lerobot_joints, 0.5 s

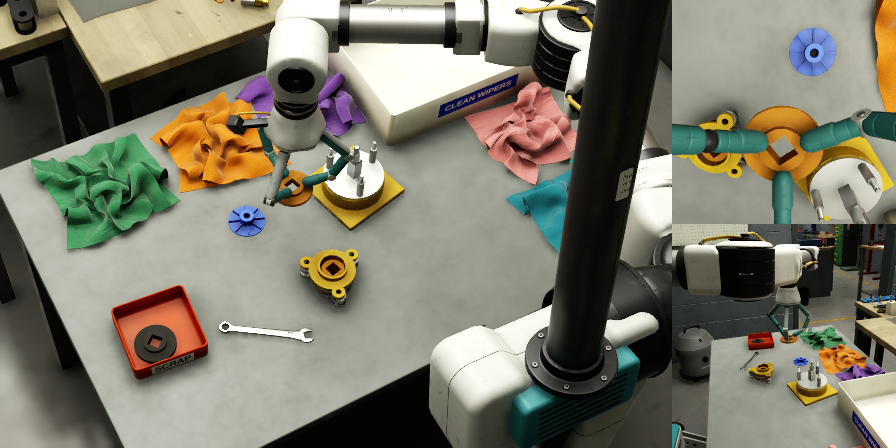R joints 100 20 -93 81 -92 86 -70, 600 26 116, 0 0 -100, 67 -75 0, 27, tips 0 -20 167, 17 10 167, -18 9 167. Torso joints 195. Base. Camera -283 482 1468, 49 -30 -82, -45 -89 6
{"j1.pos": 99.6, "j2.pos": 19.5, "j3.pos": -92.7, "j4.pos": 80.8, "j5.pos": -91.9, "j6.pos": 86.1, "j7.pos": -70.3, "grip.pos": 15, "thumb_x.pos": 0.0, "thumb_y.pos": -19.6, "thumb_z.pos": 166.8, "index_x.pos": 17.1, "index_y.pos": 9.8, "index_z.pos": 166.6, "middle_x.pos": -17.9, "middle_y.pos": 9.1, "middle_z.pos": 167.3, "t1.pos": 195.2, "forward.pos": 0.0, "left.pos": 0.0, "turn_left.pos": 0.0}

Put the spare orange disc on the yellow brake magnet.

{"j1.pos": 99.6, "j2.pos": 29.8, "j3.pos": -92.9, "j4.pos": 80.5, "j5.pos": -91.6, "j6.pos": 85.9, "j7.pos": -79.0, "grip.pos": 7, "thumb_x.pos": 0.0, "thumb_y.pos": -15.6, "thumb_z.pos": 165.0, "index_x.pos": 11.6, "index_y.pos": 6.8, "index_z.pos": 163.5, "middle_x.pos": -12.3, "middle_y.pos": 5.9, "middle_z.pos": 164.3, "t1.pos": 195.7, "forward.pos": 0.0, "left.pos": 0.1, "turn_left.pos": 0.0}
